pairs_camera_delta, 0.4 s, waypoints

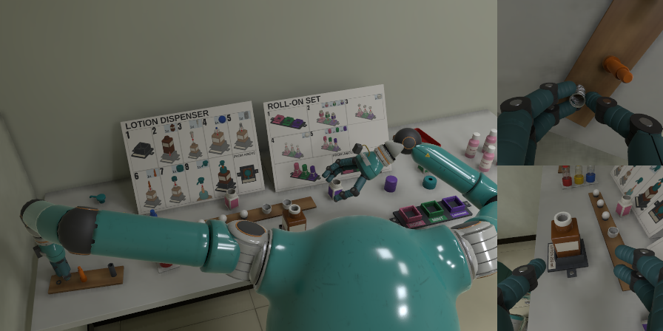R 241 59 1331, -80 53 28, -15 -63 77, 73, tips 0 -46 145, 12 45 147, -12 44 147. L -505 295 1288, 3 76 65, 60 50 -62, 8, tips 0 13 145, 12 -12 147, -12 -11 146. Base. Camera 1058, -3 -78 -63

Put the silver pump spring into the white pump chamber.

R: position x=+0 y=+0 z=+0 grip=+1 thumb thumb_x=+0 thumb_y=+0 thumb_z=+0 index index_x=+0 index_y=+0 index_z=+0 middle middle_x=+0 middle_y=+0 middle_z=+0 | L: position x=+84 y=-112 z=-68 rotation rx=+0.0 ry=+0.5 rz=+0.2 grip=-8 thumb thumb_x=+0 thumb_y=-5 thumb_z=-2 index index_x=+0 index_y=+3 index_z=-1 middle middle_x=+0 middle_y=+4 middle_z=-1 | base forward=+0 left=+0 turn_left=+0.0
